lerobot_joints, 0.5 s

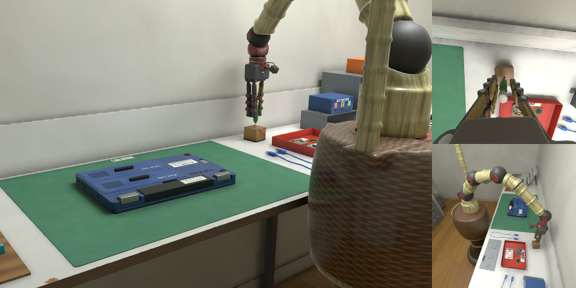R joints 18 39 26 64 0 51 -26, 710 -218 110, -1 0 -100, 14 -99 0, 30. Torso joints 260. Base. Camera -498 965 448, 74 -61 -27, -63 -78 2
{"j1.pos": 17.8, "j2.pos": 39.1, "j3.pos": 25.6, "j4.pos": 64.4, "j5.pos": 0.0, "j6.pos": 50.9, "j7.pos": -25.9, "grip.pos": 23, "t1.pos": 260.3, "forward.pos": 0.0, "left.pos": 0.0, "turn_left.pos": 0.0}

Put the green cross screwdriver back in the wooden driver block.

{"j1.pos": 17.8, "j2.pos": 33.8, "j3.pos": 22.0, "j4.pos": 64.8, "j5.pos": 0.0, "j6.pos": 59.4, "j7.pos": -25.8, "grip.pos": 46, "t1.pos": 260.4, "forward.pos": 0.2, "left.pos": 0.1, "turn_left.pos": 0.0}
